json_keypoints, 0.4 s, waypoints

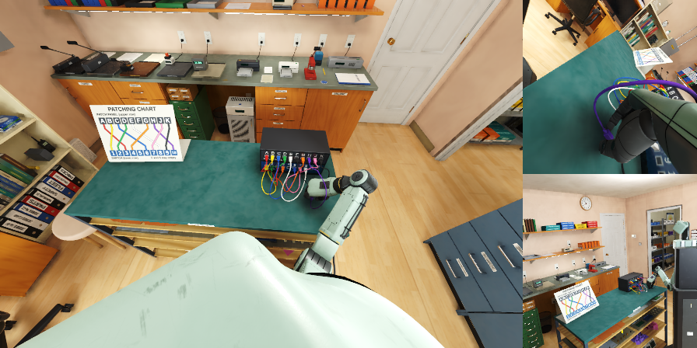R 499 301 880, 18 19 -97, -71 70 0, 11, tips 19 35 149, 21 77 150, 8 52 85, -13 48 79. Base. Head 59 52. Camera 69 64 1606, 32 53 -79, 86 -51 0
{"arm": {"points": [477.0, 278.0, 996.3, 509.6, 290.1, 880.4, 487.8, 311.4, 880.5], "thumb": [19.5, 35.2, 149.0], "index": [20.9, 77.4, 150.3], "middle": [7.9, 52.2, 85.5], "ring": [-13.4, 48.5, 78.6]}, "base": [0.0, 0.0, 0.000], "head": [1.030, 0.907]}

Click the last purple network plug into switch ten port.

{"arm": {"points": [486.5, 272.9, 1010.6, 518.9, 285.0, 894.7, 497.3, 306.2, 894.8], "thumb": [19.6, 35.3, 149.0], "index": [20.9, 77.7, 150.7], "middle": [7.9, 52.2, 88.4], "ring": [-13.5, 48.4, 79.0]}, "head": [1.017, 0.907]}
